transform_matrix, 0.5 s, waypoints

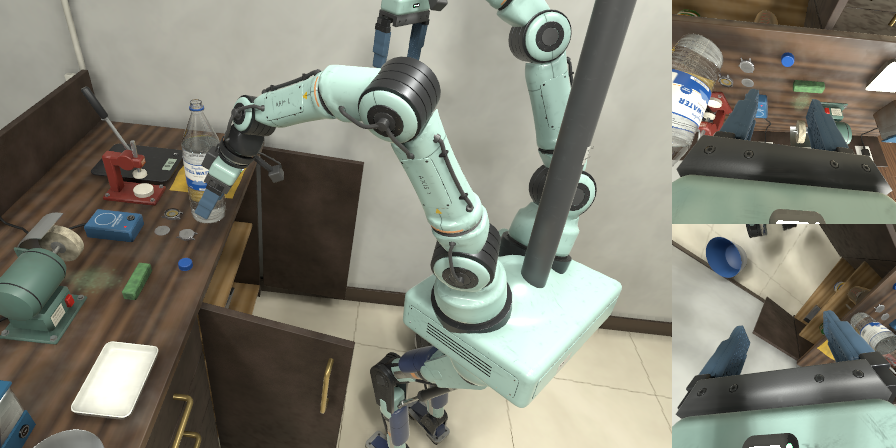R 296 30 1219, 0 0 -100, 0 100 0, 94. L 382 438 966, 30 33 -90, -64 76 6, 62. Camera -327 770 1548, 55 -54 -63, -65 -76 8
right matrix: -1.000 -0.001 0.001 0.296 -0.001 1.000 0.000 0.030 -0.001 0.000 -1.000 1.219; gripper: 0.094
left matrix: -0.704 -0.644 0.299 0.382 -0.559 0.763 0.326 0.438 -0.438 0.062 -0.897 0.966; gripper: 0.062

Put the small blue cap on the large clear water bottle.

right matrix: -1.000 -0.001 0.001 0.296 -0.001 1.000 0.000 0.031 -0.001 0.000 -1.000 1.219
left matrix: -0.470 -0.816 0.336 0.416 -0.665 0.578 0.473 0.484 -0.581 -0.001 -0.814 0.846
